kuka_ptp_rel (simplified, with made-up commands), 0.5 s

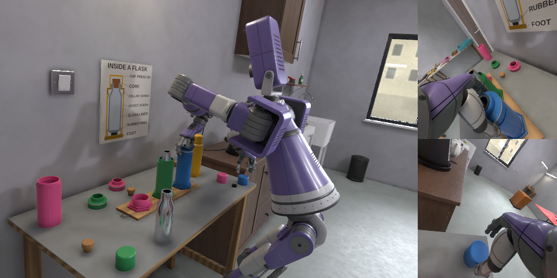R joints 119 46 -131 140 -98 94 36, 235 -246 76, 0 0 -100, -50 -87 0, 70, tips 15 4 125, 24 89 126, 6 89 126, -10 40 66. L joints 132 7 -113 100 97 -104 171, 436 41 192, 0 0 -100, -12 -99 0, 70, tips 15 -4 125, 24 -88 125, 7 -89 125, -10 -40 66. Torso joints 433. Base. Camera -246 1052 571, 47 -85 -24, -85 -51 13

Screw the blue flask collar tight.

R: PTP_REL {A1 -0.09, A2 -0.07, A3 -0.01, A4 0.02, A5 -0.04, A6 -0.02, A7 0.12}
L: PTP_REL {A1 1.43, A2 1.38, A3 -0.81, A4 5.99, A5 -6.15, A6 2.74, A7 -7.62}
L: GRIP(50.0)
L: SET_thumb({thumb_x 1.2, thumb_y -27.3, thumb_z -3.0})
L: SET_index({index_x -1.2, index_y 15.7, index_z -1.0})
L: SET_middle({middle_x -0.4, middle_y 13.9, middle_z -2.2})
L: SET_ring({ring_x 0.0, ring_y -0.1, ring_z -5.2})
